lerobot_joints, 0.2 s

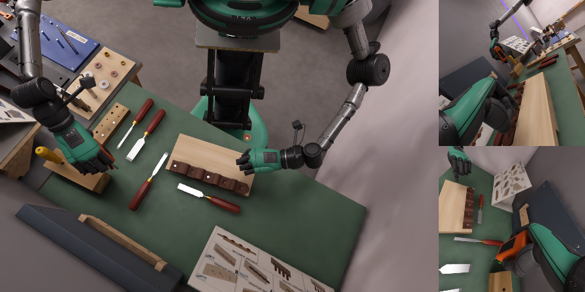R joints 91 85 -92 102 106 -53 -28, 471 -359 1050, 0 1 -100, 77 64 1, 36, tips 16 21 124, 22 72 126, 4 72 126, -12 69 122, -28 68 109. L joints 33 42 -48 94 112 -52 -74, 431 33 929, 3 -50 -86, -6 86 -50, 0, tips 21 -44 81, 18 -48 125, 6 -44 74, -10 -40 66, -22 -39 60. Torso joints 342. Base. Camera 663 -55 1732, -33 2 -94, -5 100 4
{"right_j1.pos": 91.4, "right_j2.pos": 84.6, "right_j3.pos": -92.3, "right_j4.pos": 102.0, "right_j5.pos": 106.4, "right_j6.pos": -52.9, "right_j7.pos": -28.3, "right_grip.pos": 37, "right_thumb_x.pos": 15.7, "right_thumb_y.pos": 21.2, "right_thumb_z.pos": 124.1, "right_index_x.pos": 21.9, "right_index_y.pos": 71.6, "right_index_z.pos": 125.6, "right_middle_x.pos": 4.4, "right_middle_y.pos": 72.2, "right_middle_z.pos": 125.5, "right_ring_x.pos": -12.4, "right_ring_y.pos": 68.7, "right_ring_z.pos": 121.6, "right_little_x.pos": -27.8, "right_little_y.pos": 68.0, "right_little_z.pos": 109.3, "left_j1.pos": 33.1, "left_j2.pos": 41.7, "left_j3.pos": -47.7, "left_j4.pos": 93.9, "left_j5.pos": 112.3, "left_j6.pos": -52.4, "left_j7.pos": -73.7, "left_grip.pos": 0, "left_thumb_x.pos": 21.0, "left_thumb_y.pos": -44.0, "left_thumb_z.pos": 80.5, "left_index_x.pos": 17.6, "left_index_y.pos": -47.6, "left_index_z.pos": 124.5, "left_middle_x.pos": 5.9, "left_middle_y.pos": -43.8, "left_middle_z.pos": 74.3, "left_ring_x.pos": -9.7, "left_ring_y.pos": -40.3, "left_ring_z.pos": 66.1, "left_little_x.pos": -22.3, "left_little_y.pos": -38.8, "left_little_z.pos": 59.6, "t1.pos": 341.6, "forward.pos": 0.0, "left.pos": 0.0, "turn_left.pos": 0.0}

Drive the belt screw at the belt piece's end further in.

{"right_j1.pos": 91.9, "right_j2.pos": 83.1, "right_j3.pos": -93.4, "right_j4.pos": 109.1, "right_j5.pos": 102.0, "right_j6.pos": -50.6, "right_j7.pos": -21.2, "right_grip.pos": 22, "right_thumb_x.pos": 18.6, "right_thumb_y.pos": 60.7, "right_thumb_z.pos": 108.9, "right_index_x.pos": 20.5, "right_index_y.pos": 47.0, "right_index_z.pos": 118.0, "right_middle_x.pos": 4.9, "right_middle_y.pos": 57.5, "right_middle_z.pos": 120.9, "right_ring_x.pos": -12.2, "right_ring_y.pos": 63.2, "right_ring_z.pos": 120.1, "right_little_x.pos": -27.7, "right_little_y.pos": 67.8, "right_little_z.pos": 109.3, "left_j1.pos": 33.0, "left_j2.pos": 41.8, "left_j3.pos": -47.6, "left_j4.pos": 94.0, "left_j5.pos": 112.4, "left_j6.pos": -52.4, "left_j7.pos": -73.8, "left_grip.pos": 0, "left_thumb_x.pos": 21.1, "left_thumb_y.pos": -44.1, "left_thumb_z.pos": 80.6, "left_index_x.pos": 16.8, "left_index_y.pos": -47.9, "left_index_z.pos": 124.3, "left_middle_x.pos": 5.8, "left_middle_y.pos": -43.8, "left_middle_z.pos": 74.3, "left_ring_x.pos": -9.5, "left_ring_y.pos": -40.0, "left_ring_z.pos": 66.3, "left_little_x.pos": -22.2, "left_little_y.pos": -39.0, "left_little_z.pos": 60.0, "t1.pos": 341.5, "forward.pos": 0.0, "left.pos": 0.0, "turn_left.pos": 0.0}
